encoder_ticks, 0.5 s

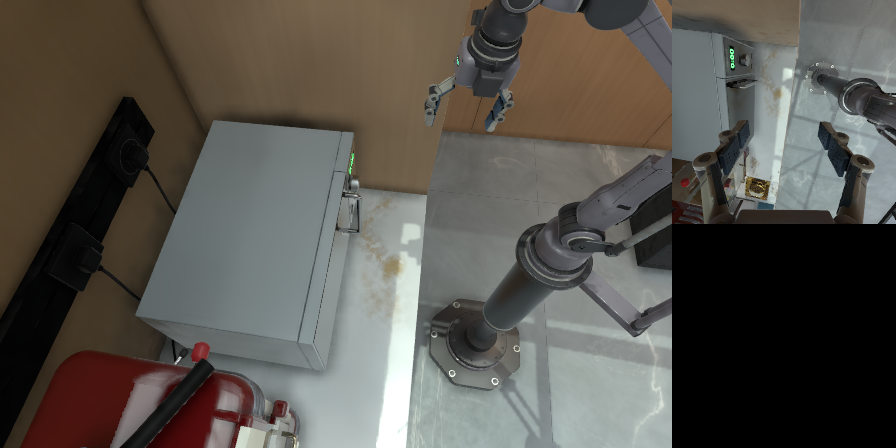R joints 49 -10 50 0 83 81, 194 -221 477, 7 -9 -99, -77 63 -11, 89. Camera 618 83 1025, -23 -43 -87, -82 58 -6
2600,1935,2618,2047,2998,2970,89

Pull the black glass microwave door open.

2586,1889,2740,2031,2948,2745,74
